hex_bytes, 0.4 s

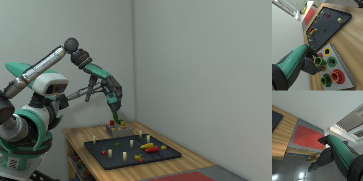R -128 187 1193, 0 100 0, 100 0 3, 96, tips 15 -12 123, 21 106 124, 4 106 125, -13 107 122, -28 104 102. L -156 442 2143, 21 97 8, -38 1 93, 17, tips 15 -25 124, 15 -70 125, 7 -43 73, -10 -40 65, -21 -40 58. Base. Camera 579, 0 13 99, 100 3 0

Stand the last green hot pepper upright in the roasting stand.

8008008008008008000008008008008008008008008008008008008008008008008D67E58D57D89CF804D7C800800800800800800800800800800800800800800800800800800
